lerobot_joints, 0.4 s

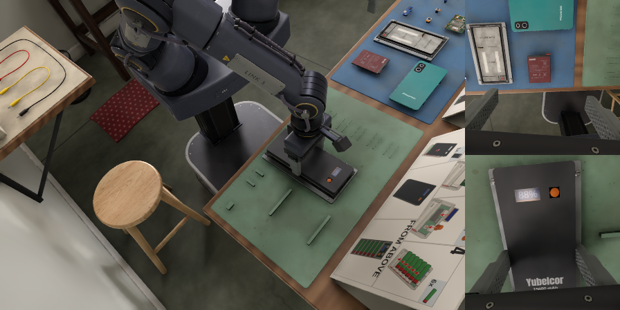R joints -16 51 0 92 -29 46 31, 494 -72 35, 1 -2 -100, 13 -99 2, 79. L joints -3 10 -4 101 -21 70 7, 411 279 235, 0 0 -100, 0 -100 0, 110. Torso joints 504. Base. Camera 780 -364 742, -51 20 -84, 63 75 -20
{"right_j1.pos": -16.5, "right_j2.pos": 51.1, "right_j3.pos": 0.0, "right_j4.pos": 92.3, "right_j5.pos": -29.0, "right_j6.pos": 46.0, "right_j7.pos": 31.1, "right_grip.pos": 72, "left_j1.pos": -2.8, "left_j2.pos": 9.8, "left_j3.pos": -3.5, "left_j4.pos": 101.2, "left_j5.pos": -20.7, "left_j6.pos": 70.0, "left_j7.pos": 6.7, "left_grip.pos": 100, "t1.pos": 503.6, "forward.pos": 0.0, "left.pos": 0.0, "turn_left.pos": 0.0}

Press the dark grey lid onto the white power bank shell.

{"right_j1.pos": -15.4, "right_j2.pos": 51.4, "right_j3.pos": 0.5, "right_j4.pos": 92.1, "right_j5.pos": -28.4, "right_j6.pos": 45.4, "right_j7.pos": 30.1, "right_grip.pos": 62, "left_j1.pos": -2.8, "left_j2.pos": 9.9, "left_j3.pos": -3.5, "left_j4.pos": 101.1, "left_j5.pos": -20.7, "left_j6.pos": 70.0, "left_j7.pos": 6.7, "left_grip.pos": 100, "t1.pos": 503.6, "forward.pos": 0.1, "left.pos": 0.1, "turn_left.pos": 0.0}
